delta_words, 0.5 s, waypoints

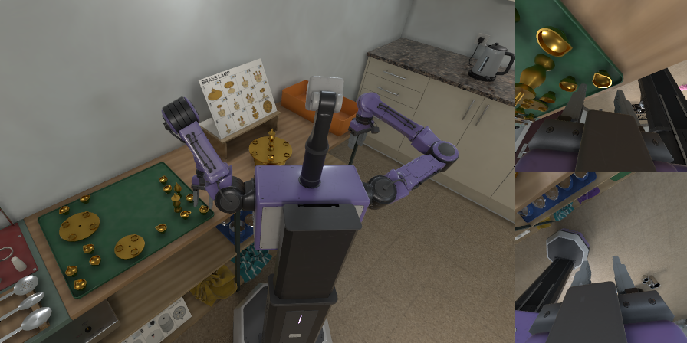R 473 803 1102, 0 100 0, 88 0 47, 42. L -192 969 865, -6 91 -41, 99 0 -14, 54. Base. Camera 1832, 3 67 74, 100 -4 0

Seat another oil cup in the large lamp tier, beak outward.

R away 1 tipaway 0 L down 32 away 2 cw 3 B500500500
